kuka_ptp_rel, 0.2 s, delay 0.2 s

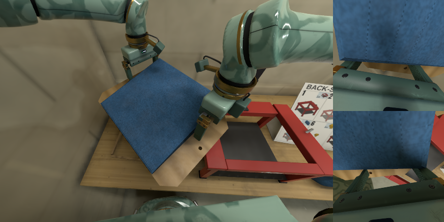R joints 115 44 -84 136 147 -115 93, 338 -152 293, -1 0 -100, 62 -79 0, 110. L joints 129 4 -123 66 -80 89 60, 589 38 292, 5 0 -100, -59 80 -3, 109. Torso joints 256. Base. Camera 177 -8 564, 62 -7 -78, -11 -99 0

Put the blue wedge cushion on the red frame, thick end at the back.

R: PTP_REL {A1 -0.47, A2 0.11, A3 -0.14, A4 -1.39, A5 -0.36, A6 -0.55, A7 -1.20}
L: PTP_REL {A1 -0.79, A2 -0.92, A3 -0.36, A4 -2.84, A5 0.01, A6 0.92, A7 -1.97}
L: GRIP(110.0)
